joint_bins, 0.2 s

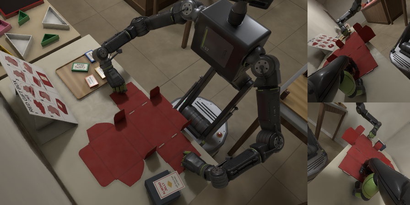R joints 35 45 -30 77 98 -85 -80, 463 -261 -1, 0 17 -99, 0 99 17, 15, tips 17 26 106, 17 68 108, 6 44 75, -10 40 66, -21 39 59. L joints 34 46 -30 77 99 -85 -80, 459 271 -1, 0 -17 -99, -1 99 -17, 14, tips 17 -26 106, 17 -68 108, 6 -43 75, -10 -40 66, -21 -39 59. Torso joints 414. Base. Camera 881 418 1171, -37 -37 -85, -76 65 5

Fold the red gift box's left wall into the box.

128 127 128 130 127 129 130 40 129 128 129 128 128 128 128 128 128 128 128 128 128 128 128 128 128 128 131 127 129 131 39 128 128 128 128 128 128 128 128 128 128 128 128 128 128 128 128 128 128 128
